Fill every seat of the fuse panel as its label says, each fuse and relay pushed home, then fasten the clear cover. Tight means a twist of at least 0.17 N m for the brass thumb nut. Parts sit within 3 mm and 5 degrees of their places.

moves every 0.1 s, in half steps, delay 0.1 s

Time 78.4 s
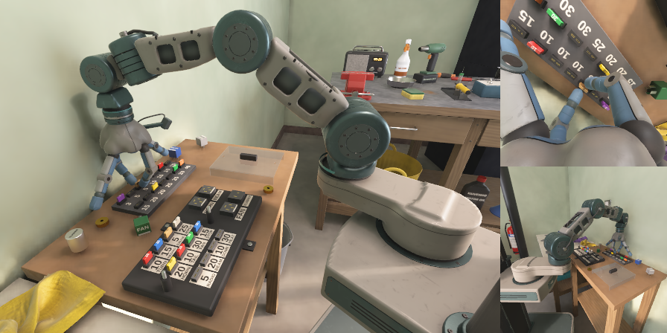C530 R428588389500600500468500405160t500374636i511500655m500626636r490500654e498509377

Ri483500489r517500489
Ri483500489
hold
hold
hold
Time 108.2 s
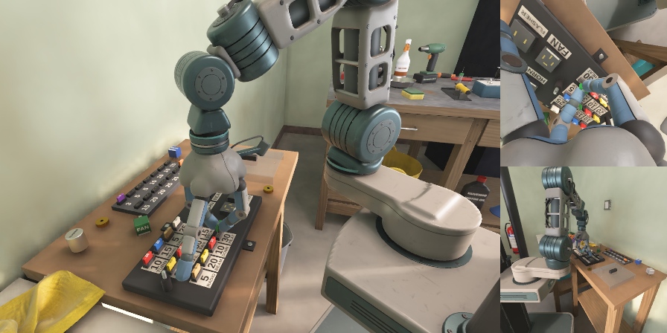C530 R484583342500600500469500405160t500374636i510500654m500626636r491500655e542485367

hold
R500502500500500502500
R500504500498500504500
R500508500
R500512500
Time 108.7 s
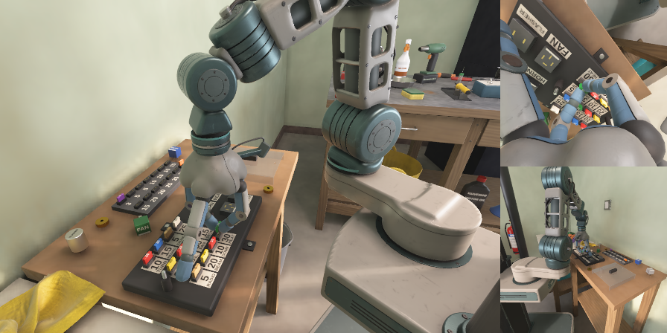C530 R484584342498600499469499405160t500374636i510500654m500626636r491500655e543485368

R500516500
R500518500
R500522502
R500524502
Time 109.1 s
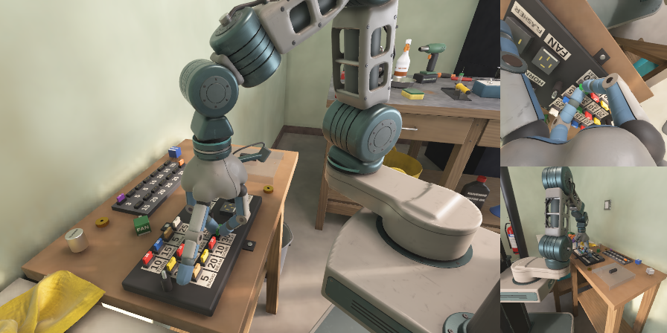C530 R483586342498600499469498405160t500374636i510500654m500626636r491500654e542485367

R502520500
R502516500
R502504500
R502494502
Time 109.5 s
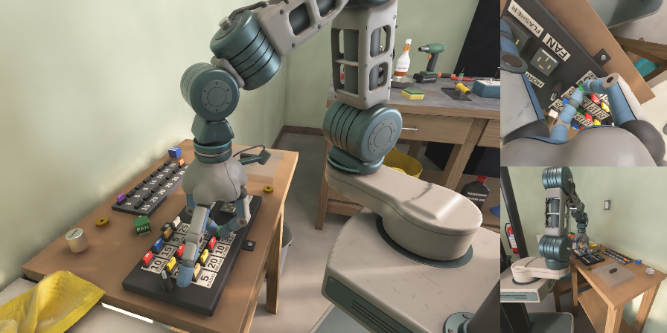C530 R483587342498600499469498405160t500374636i509500653m500626636r491500654e542485367

R502494500
hold
hold
Ri503500498r498500498
Ri508500500r492500500
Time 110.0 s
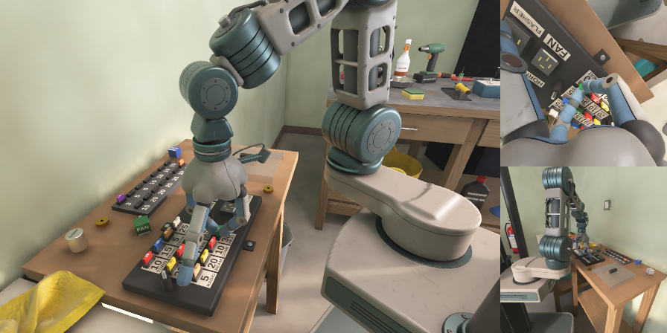C530 R484587342498600499469499405160t500374636i509500654m500626636r491500654e542485367

R500498502i508500500r492500500
Ri508500500r492500500
Ri509500500r492500499
Ri512500503r488500502
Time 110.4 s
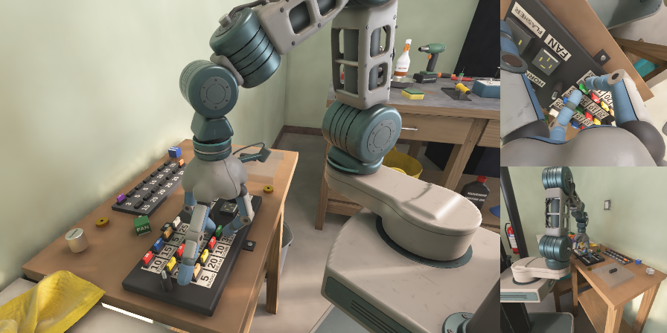C530 R484586342498600499469499405160t500374636i518500653m500626636r482500654e542485367

Ri511500504r488500503
Rr492500503
Rr496500502
hold
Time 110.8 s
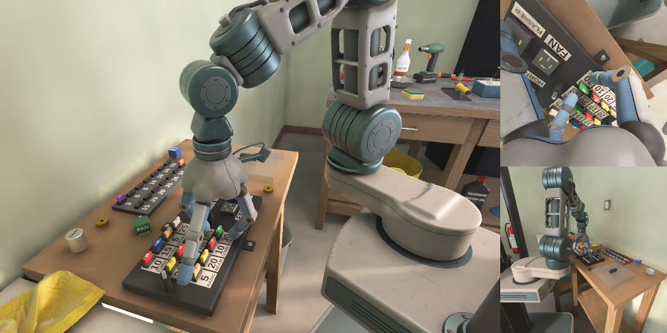C530 R484586342498600499469499405160t500374636i529500657m500626636r471500656e542485367

Rr498500502
Rr497500502
Rr496500502
R500494500r495500502
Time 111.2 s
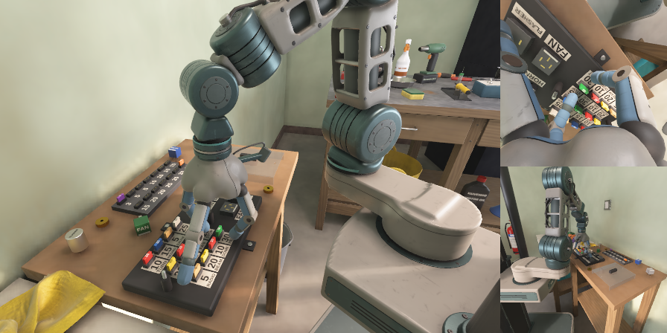C530 R484586342498600499469499405160t500374636i530500657m500626636r470500658e542485367

R500484500r495500501
R490464499500510500500r496500500
R472444501500528500500r500500499
R448442502500552500500r503500499
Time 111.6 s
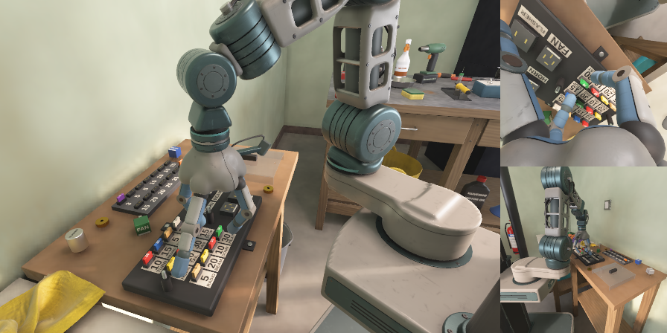C530 R482581342498600499464499407160t500374636i530500657m500626636r466500659e543485368

R426458503500576498500
R412476503500590498500
R406490503500596498500e423522479
R408496505500596500500
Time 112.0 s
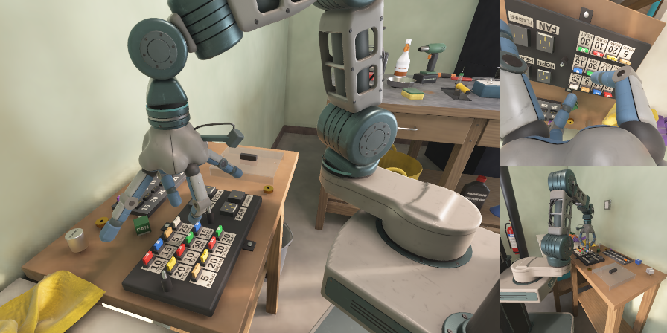C530 R467573343499600500420499440160t500374636i530500657m500626636r468500658e535486365

R410500507500596500500
R408504503500594500500
R408512503500594500500
R418522506500586502500
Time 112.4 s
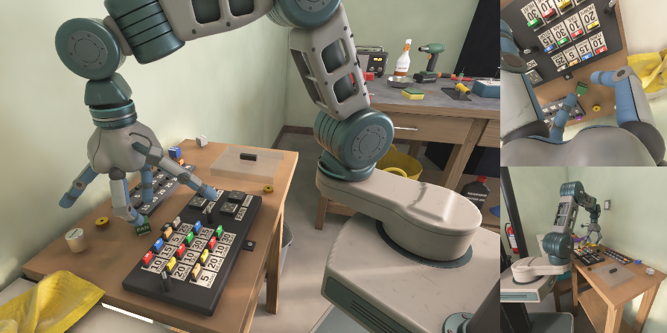C530 R447573344501600501400501505160t500374636i530500657m500626636r469500658e518491360

R432536504500572502500
R456540503500548502500
R480532500500522502500
R496518500r501500500
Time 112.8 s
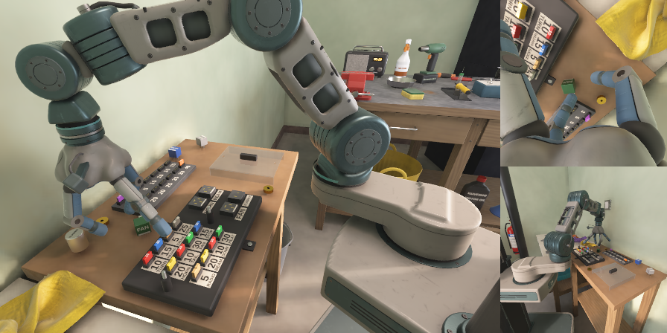C530 R435580345501600500413501548160t500374636i530500657m500626636r469500658e504498356

hold
hold
hold
hold
R500494500
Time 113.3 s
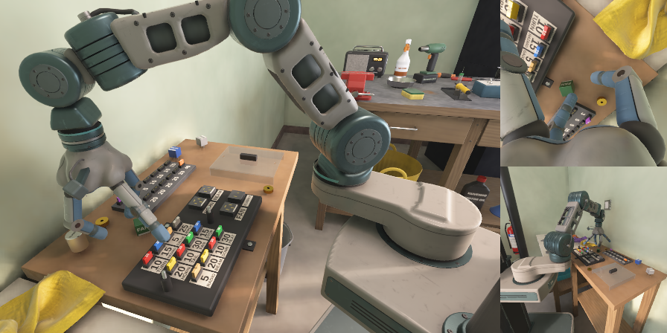C530 R435582345500600500413500549160t500374636i530500657m500626636r470500658e504499356

R500490500
hold
hold
hold
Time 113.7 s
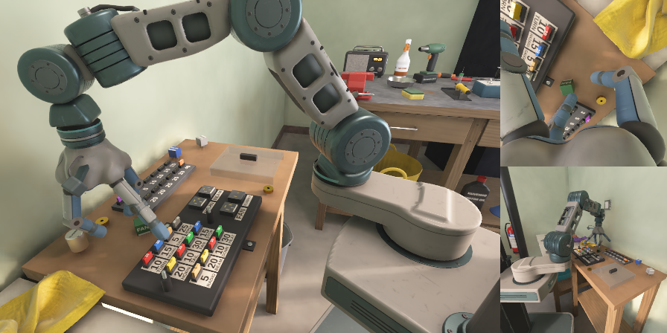C530 R435580345500600500413500549160t500374636i530500657m500626636r470500658e504498356

Rm500492507
Rm500483514
Rm500483514
Rm500482513
Rm500481511
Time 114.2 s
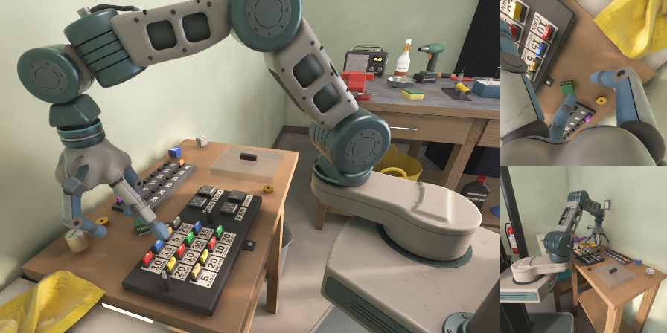C530 R435580345500600500413500549160t500374636i530500657m500614647r470500658e504499356

Rm500480511
Rm500480509
Rm500479508
Rm500479507
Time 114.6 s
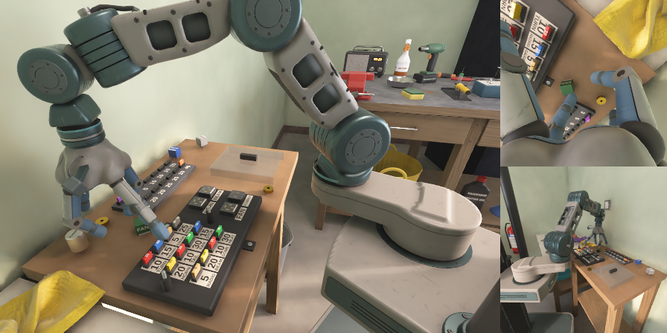C530 R435580345500600500413500549160t500374636i530500657m500592660r470500658e504499356

Rm500479505
Rm500478504
Rm500478503
Rm500478501
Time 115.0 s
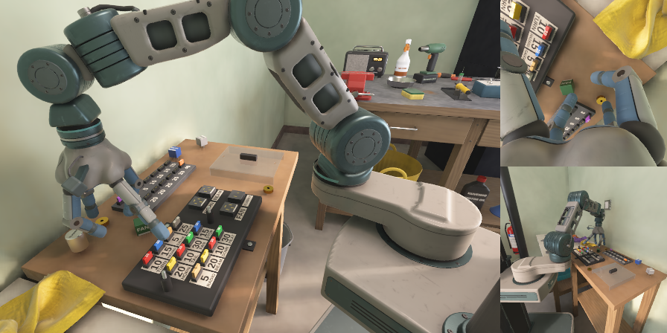C530 R435580345500600500413500549160t500374636i530500657m500567667r470500658e504499356

Rm500478500
Rm500478499
Rm500478497
Rm500479496
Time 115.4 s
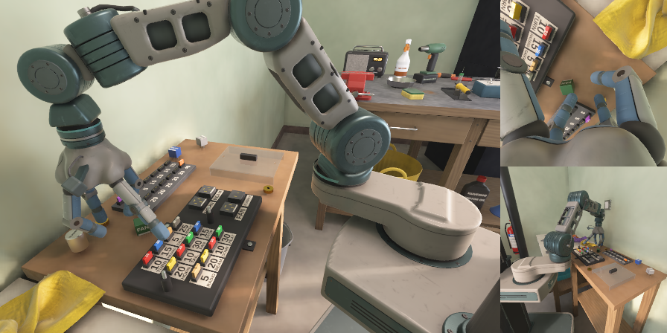C530 R435580345500600500413500549148t500374636i530500657m500541668r470500658e504499356

Rm500479495
Rm500479493
Rm500480492
Rm500480491
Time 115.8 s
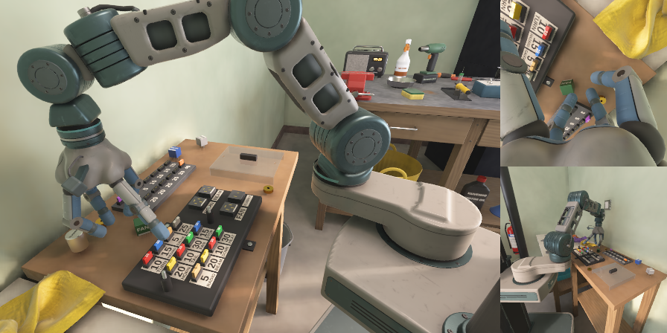C530 R435580345500600500413500549123t500374636i530500657m500516663r470500658e504499356

Rm500482490
Rm500486492
Rt500507505m500491493
Rt500521516m500494495
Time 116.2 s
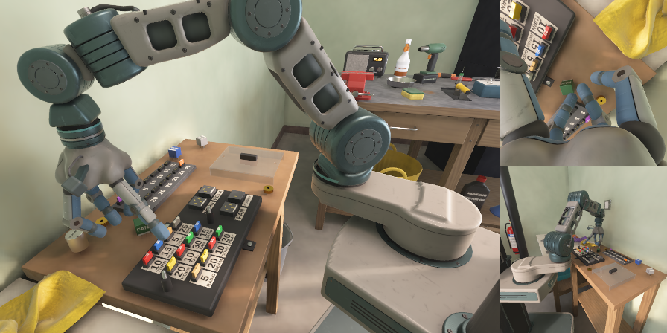C530 R435580345500600500413500549102t500374636i530500657m500494652r470500658e504499356

Rt500528518m500496495
Rt500531516m500496495
Rt500536513m500497495
Rt500537509m500497495
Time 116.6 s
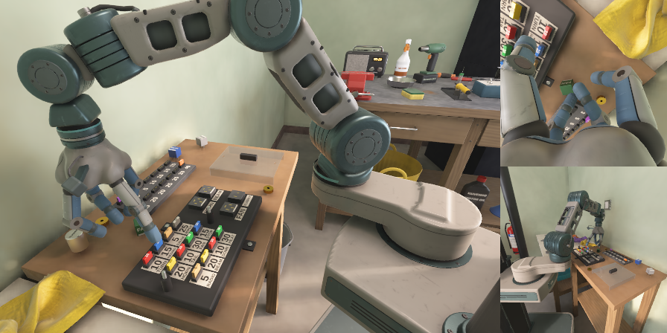C530 R435580345500600500413500549067t500402655i530500657m500488646r470500658e504499356

Rt500538505m500497495
Rt500538499m500496494
Rt500537495m500497494
Rt500536491m500497494
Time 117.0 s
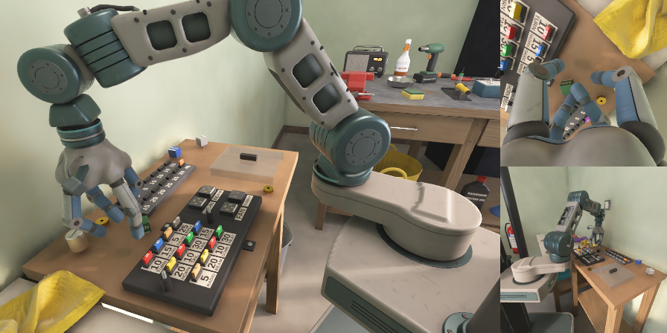C530 R435580345500600500413500549016t500449663i530500657m500484640r470500658e504499356

Rt500533486m500497494
Rt500530484m500497494
Rt500528484m500496492
Rt500514495m500494491
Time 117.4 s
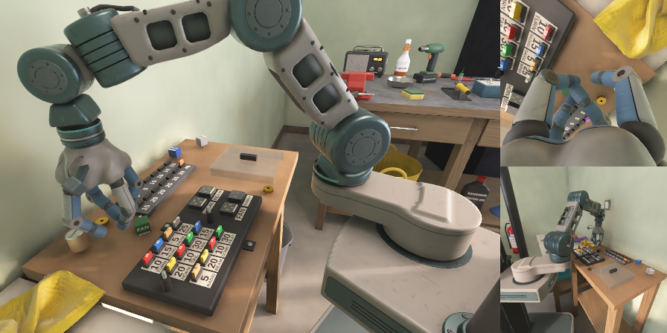C530 R435580345500600500413500549000t500480656i530500657m500484635r470500658e504499356

Rt500517496m500492488
Rt500524488m500491487
Rt500529481
Rt500529479m500490486
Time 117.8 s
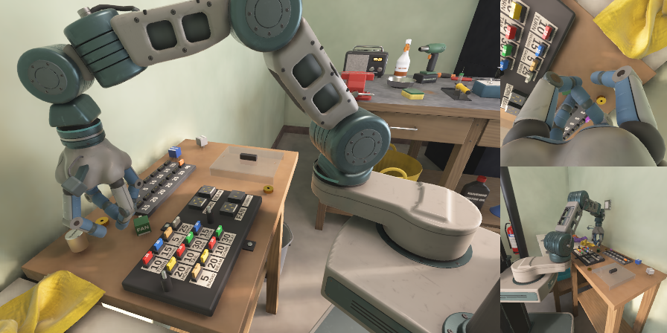C530 R435580345500600500413500549000t500484657i530500657m500487634r470500658e504499356

Rt500529479m500489485
Rm500489485
Rm500489485
Rm500490485
Rt500526481m500490485
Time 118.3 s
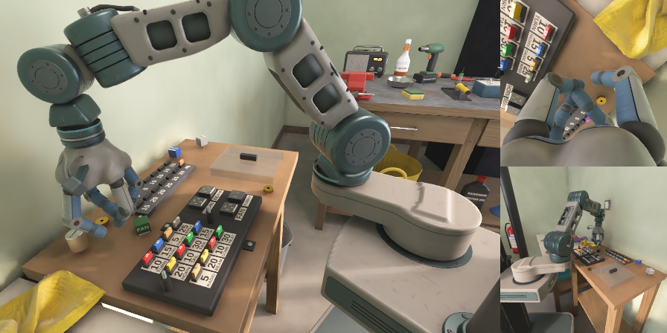C530 R435580345500600500413500549000t500489654i530500657m500489629r470500658e504499356

Rm500490485
Rt500525482m500491485
Rt500524482m500491485
Rt500524481m500491485
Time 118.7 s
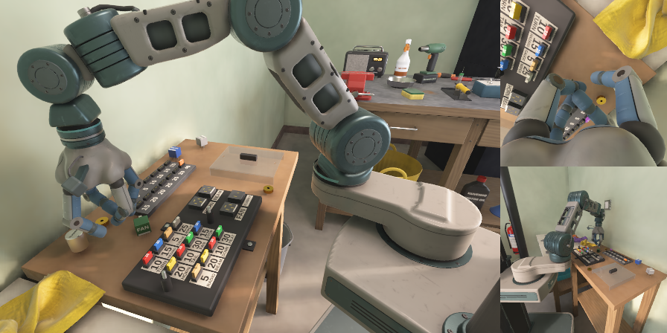C530 R435580345500600500413500549000t500494651i530500657m500490624r470500658e504499356

Rt500506500m500491485
Rt500521487m500491485
Rt500524480
Rt500525476m500493489
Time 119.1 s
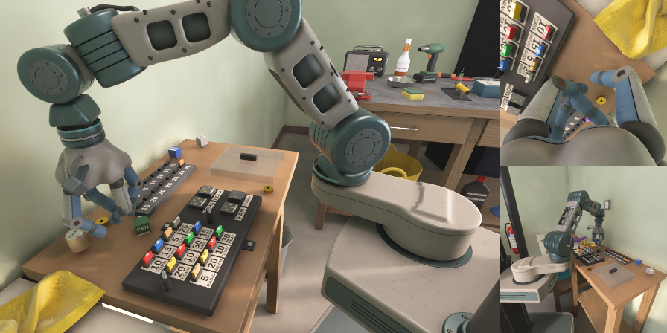C530 R435580345500600500413500549000t500499651i530500657m500488616r470500658e504499356

Rt500523478m500493493
Rt500520481
Rm500493498
Rm500493498
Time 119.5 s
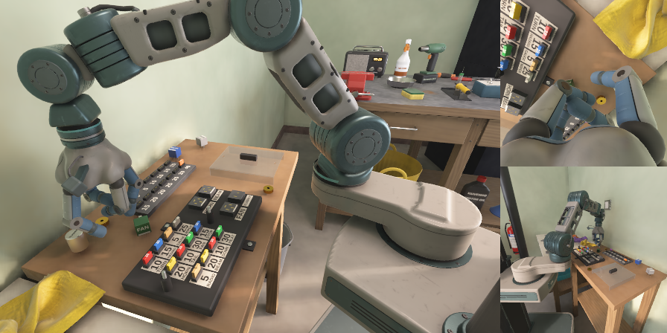C530 R435580345500600500413500549000t500516635i530500657m500485602r470500658e504499356

Rm500493498
Rm500494499
hold
Rm500495500
Rm500495501
hold
R500490500
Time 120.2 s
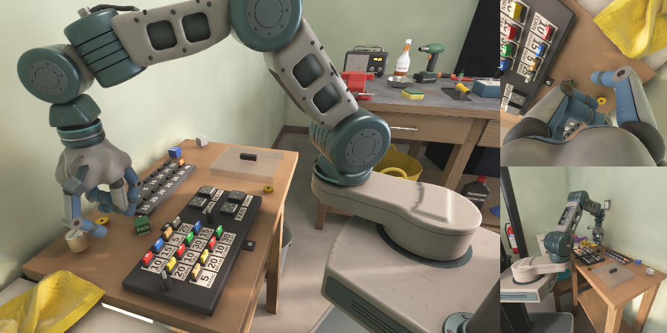C530 R435580345500600500413500549000t500520631i530500657m500482597r470500658e504499356

R502478500500502502500
R511472505510520515500
R524474511522542532500
R534484518537560542500
